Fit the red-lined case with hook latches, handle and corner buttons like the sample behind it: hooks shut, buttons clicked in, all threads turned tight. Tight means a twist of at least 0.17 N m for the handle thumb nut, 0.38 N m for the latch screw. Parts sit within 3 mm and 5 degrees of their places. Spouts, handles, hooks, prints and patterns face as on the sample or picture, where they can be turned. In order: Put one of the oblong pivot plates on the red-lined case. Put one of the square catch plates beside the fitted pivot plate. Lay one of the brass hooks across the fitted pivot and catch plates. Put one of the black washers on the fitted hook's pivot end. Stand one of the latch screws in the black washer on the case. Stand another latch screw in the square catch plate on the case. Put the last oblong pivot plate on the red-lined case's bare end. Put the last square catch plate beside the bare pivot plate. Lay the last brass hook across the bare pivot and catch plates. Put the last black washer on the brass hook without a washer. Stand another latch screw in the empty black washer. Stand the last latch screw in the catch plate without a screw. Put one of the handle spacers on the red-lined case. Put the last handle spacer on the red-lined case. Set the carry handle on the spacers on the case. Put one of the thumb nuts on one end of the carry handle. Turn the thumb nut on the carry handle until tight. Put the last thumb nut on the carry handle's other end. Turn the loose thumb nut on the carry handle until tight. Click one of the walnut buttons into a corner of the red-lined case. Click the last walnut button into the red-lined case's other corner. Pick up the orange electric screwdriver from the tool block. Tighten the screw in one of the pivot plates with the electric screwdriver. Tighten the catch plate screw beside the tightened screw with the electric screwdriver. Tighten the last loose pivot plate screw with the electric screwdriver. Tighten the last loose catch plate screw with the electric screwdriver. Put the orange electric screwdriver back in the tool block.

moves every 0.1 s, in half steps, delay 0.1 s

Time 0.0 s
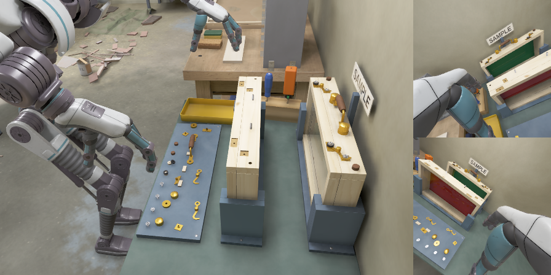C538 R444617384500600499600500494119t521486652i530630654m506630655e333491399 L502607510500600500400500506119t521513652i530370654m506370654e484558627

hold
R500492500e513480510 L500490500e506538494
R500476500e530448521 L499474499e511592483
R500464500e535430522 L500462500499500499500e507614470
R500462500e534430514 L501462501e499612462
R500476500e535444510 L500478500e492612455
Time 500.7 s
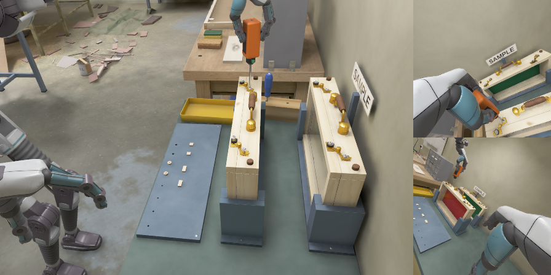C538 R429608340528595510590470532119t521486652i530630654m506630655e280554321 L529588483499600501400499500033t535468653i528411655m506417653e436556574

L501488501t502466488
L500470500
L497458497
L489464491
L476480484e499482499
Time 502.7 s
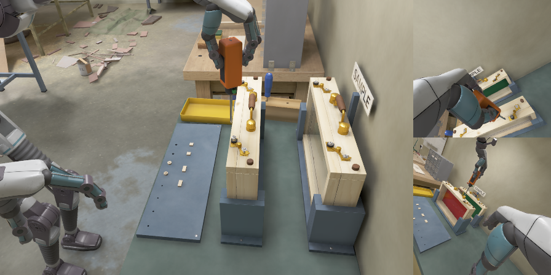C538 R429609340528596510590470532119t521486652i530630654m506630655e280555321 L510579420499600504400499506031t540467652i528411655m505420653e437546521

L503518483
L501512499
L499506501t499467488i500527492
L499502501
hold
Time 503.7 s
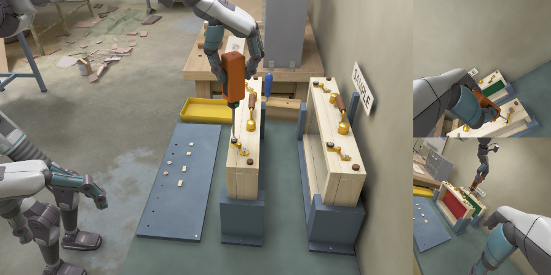C538 R429609340528596510590470532119t521486652i530630654m506630655e280555321 L511583417500600504400500508030t542466652i527411655m505421653e437549520

L500500506
Lt497469489i502526493
hold
hold
L499500501
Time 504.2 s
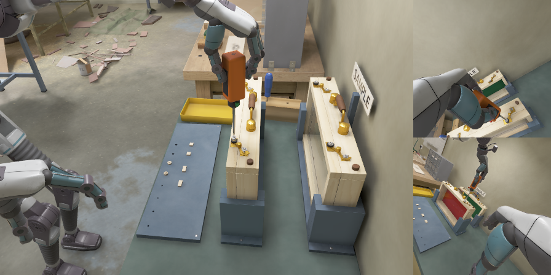C538 R429609340528596510590470532119t521486652i530630654m506630655e280555321 L512583417500600503400500508030t542466652i527411655m505421653e438549521

L500506503
L501510501
L500512500
L500512500
L499516501
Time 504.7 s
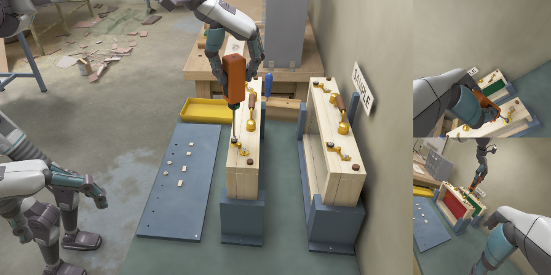C538 R429608340528595510590470532119t521486652i530630654m506630655e280554321 L512585418500600503400500508030t542466652i527411655m505421652e438550522

L500518500t496469489
L503520500
L503522500t492470490m501504498
L501524499
Lt482470490i503527492
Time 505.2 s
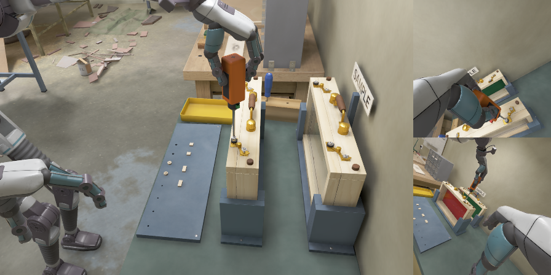C538 R429608340528595510590470532119t521486652i530630654m506630655e280555321 L511585418501600503400501507027t545465651i526411654m506423652e438551522

L501524499
hold
hold
hold
L501524501
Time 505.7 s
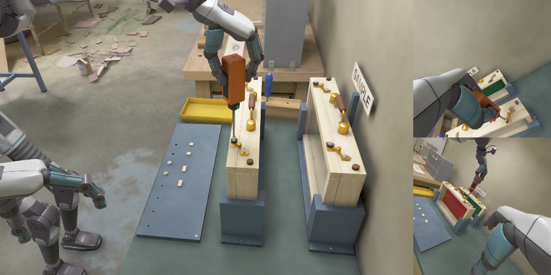C538 R429608340528595510590470532119t521486652i530630654m506630655e280555321 L511585418501600502400501506029t541465651i527410654m506420652e438551522

hold
L504524501
L503524500
L503524500
L503524500
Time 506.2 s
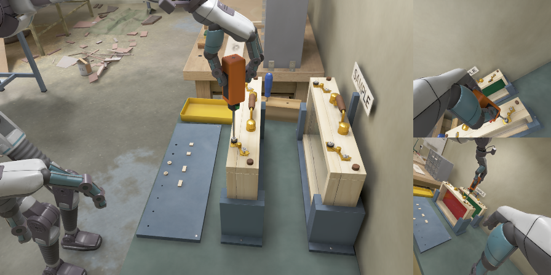C538 R429608340528595510590470532119t521486652i530630654m506630655e280555321 L511586418501600502400501506029t541465651i527410654m506420652e438551522

hold
L501524501
hold
L503524500
L503524500
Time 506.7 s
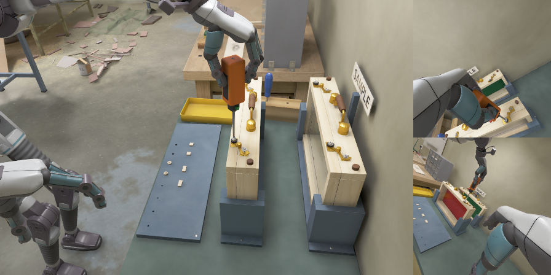C538 R429608340528595510590470532119t521486652i530630654m506630655e280555321 L511586418501600502400501506029t541465651i527410654m506420652e438551522

L503524500
L501526501
hold
hold
hold
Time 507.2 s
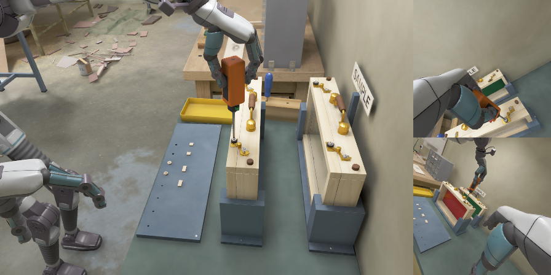C538 R429608340528595510590470532119t521486652i530630654m506630655e280555321 L511587418501600502400501506029t541465651i527410654m506420652e438552522

L503526500
hold
hold
L503526500
hold
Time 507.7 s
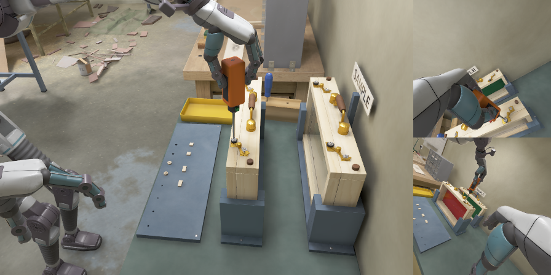C538 R429608340528595510590470532119t521486652i530630654m506630655e280555321 L511587418501600502400501506029t542465651i526410654m506421652e438552522

L503526500
hold
hold
hold
L500518500503490503500
L500512500503474503500
